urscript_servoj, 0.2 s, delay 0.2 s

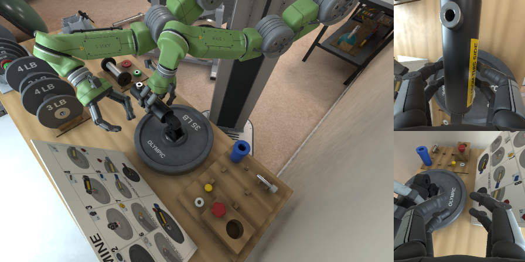R joints 52 14 31 53 113 -152 53, 473 -414 161, 34 69 -64, 90 -44 0, 39, tips 18 -28 146, 18 27 146, -18 28 146, -18 -28 146. L joints -64 28 16 57 29 -99 57, 354 -351 115, 15 -28 -95, -77 56 -29, 53, tips 18 35 146, 18 -34 146, -18 -33 146, -18 34 146. Torso joints 798. Base. Camera 772 -169 653, -54 -3 -84, -16 98 7
servoj([0.9001, 0.2442, 0.5419, 0.9213, 1.9727, -2.6536, 0.9177]) # right
rq_move(175) # right
set_thumb([0.018, -0.028, 0.146]) # right
set_index([0.018, 0.027, 0.146]) # right
set_middle([-0.018, 0.028, 0.146]) # right
set_ring([-0.018, -0.028, 0.146]) # right
servoj([-1.1149, 0.4890, 0.2786, 0.9975, 0.5142, -1.7232, 0.9945]) # left
rq_move(148) # left
set_thumb([0.018, 0.035, 0.146]) # left
set_index([0.018, -0.034, 0.146]) # left
set_middle([-0.018, -0.033, 0.146]) # left
set_ring([-0.018, 0.034, 0.146]) # left
set_torso([0.798])
set_base([0.000, 0.000, 0.0000])

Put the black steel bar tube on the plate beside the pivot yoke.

servoj([0.9002, 0.2410, 0.5440, 0.9235, 1.9738, -2.6546, 0.9187]) # right
set_index([0.018, 0.028, 0.146]) # right
servoj([-1.1182, 0.4992, 0.2390, 0.9645, 0.4725, -1.6424, 0.9631]) # left
rq_move(178) # left
set_thumb([0.018, 0.004, 0.136]) # left
set_index([0.018, 0.008, 0.129]) # left
set_middle([-0.018, 0.008, 0.128]) # left
set_ring([-0.018, -0.008, 0.129]) # left
set_base([0.000, 0.000, -0.0001])
